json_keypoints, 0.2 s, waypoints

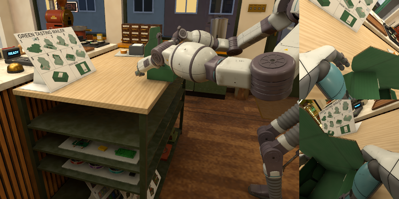R 776 -71 936, -26 79 -55, 97 20 -17, 84, tips 22 6 153, 30 110 154, 6 110 155. L 792 170 938, -4 -90 -42, -91 -14 38, 103, tips 18 5 152, 30 -118 155, 6 -118 155. Base. Camera 470 1294 1240, 26 -88 -39, -96 -29 1
{"right": {"points": [807.4, -166.1, 1002.6, 726.1, -81.6, 944.7, 826.5, -60.7, 927.5], "thumb": [22.2, 5.9, 153.3], "index": [29.9, 110.1, 154.1], "middle": [6.1, 110.4, 154.8]}, "left": {"points": [796.6, 278.4, 988.7, 736.2, 161.1, 961.2, 848.1, 178.6, 914.1], "thumb": [17.6, 5.2, 152.3], "index": [30.2, -118.0, 154.7], "middle": [5.9, -117.7, 154.6]}, "base": [0.0, 0.0, 0.000]}

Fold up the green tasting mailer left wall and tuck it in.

{"right": {"points": [803.9, -163.4, 988.9, 733.5, -76.7, 926.6, 820.0, -59.9, 915.4], "thumb": [4.6, 19.8, 151.3], "index": [29.9, 109.1, 154.1], "middle": [6.2, 110.2, 154.8]}, "left": {"points": [784.9, 265.2, 985.8, 740.2, 143.6, 953.1, 845.9, 172.5, 911.4], "thumb": [25.6, -0.8, 153.3], "index": [30.2, -118.2, 154.7], "middle": [6.1, -118.2, 154.5]}, "base": [-0.1, -0.1, -0.001]}
